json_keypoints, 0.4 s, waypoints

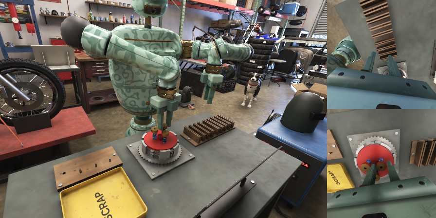R 468 -61 979, 1 1 -100, -32 95 0, 31. L 416 171 1041, -1 1 -100, 95 -31 -1, 34. Base. Camera 951 -299 1304, -81 39 -43, 40 91 6
{"right": {"points": [467.8, -61.6, 1098.7, 476.7, -85.1, 978.6, 460.1, -36.6, 978.8]}, "left": {"points": [417.5, 169.8, 1160.8, 441.8, 162.3, 1040.5, 390.3, 178.9, 1041.2]}, "base": [0.0, 0.0, 0.000]}

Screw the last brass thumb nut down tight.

{"right": {"points": [467.9, -61.2, 1098.6, 472.6, -69.8, 978.5, 464.4, -51.3, 978.6]}, "left": {"points": [417.6, 170.2, 1160.7, 441.9, 162.7, 1040.4, 390.5, 179.3, 1041.1]}, "base": [0.2, 0.1, 0.000]}
